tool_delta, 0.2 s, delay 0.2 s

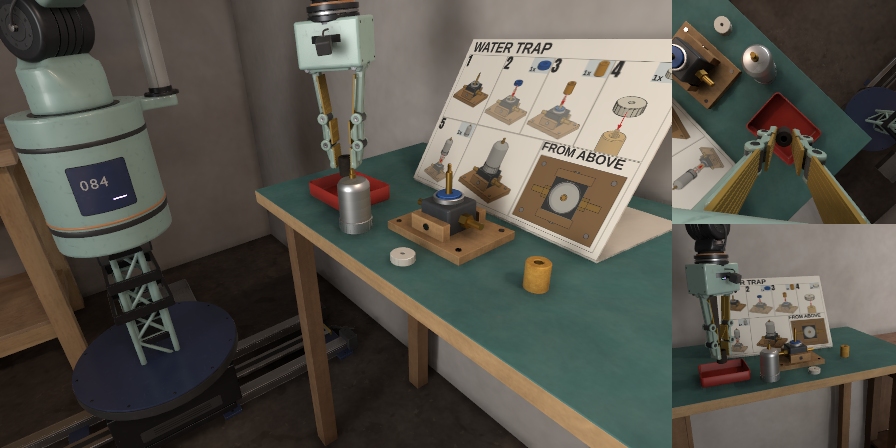R -3 241 812, 0 100 -1, -92 1 39, 29. Camera 330, -4 43 90, 100 9 0

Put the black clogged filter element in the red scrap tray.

R499502500499500500471
